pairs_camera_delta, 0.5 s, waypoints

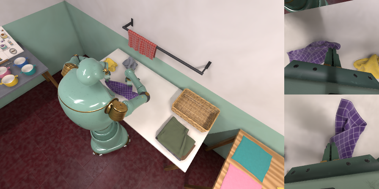R -124 -94 1444, -5 50 87, -2 87 -50, 2. L -349 -140 1390, -7 51 86, -47 -77 43, 2. Base. Camera 1288, 6 -51 -86

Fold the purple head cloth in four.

R: position x=+11 y=-11 z=-28 rotation rx=-0.6 ry=-0.4 rz=-1.1 grip=+1 | L: position x=+7 y=-15 z=-21 rotation rx=+0.6 ry=-6.8 rz=-11.0 grip=-2 | base forward=+0 left=+0 turn_left=+0.0
